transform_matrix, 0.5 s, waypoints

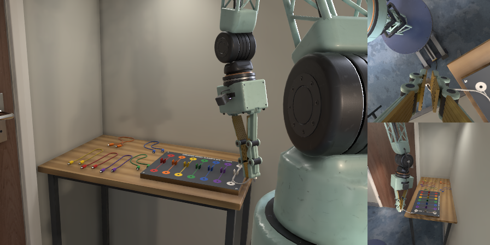R 210 -399 915, -23 13 -97, 72 -65 -26, 9. Base. Camera 85 531 1284, 32 -91 -25, -94 -34 3
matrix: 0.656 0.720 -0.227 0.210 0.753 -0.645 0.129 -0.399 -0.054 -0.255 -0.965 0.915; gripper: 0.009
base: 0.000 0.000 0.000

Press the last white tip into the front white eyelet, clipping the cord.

matrix: 0.940 0.310 -0.141 0.251 0.318 -0.947 0.038 -0.443 -0.121 -0.080 -0.989 0.883; gripper: 0.000
base: 0.000 -0.001 0.000
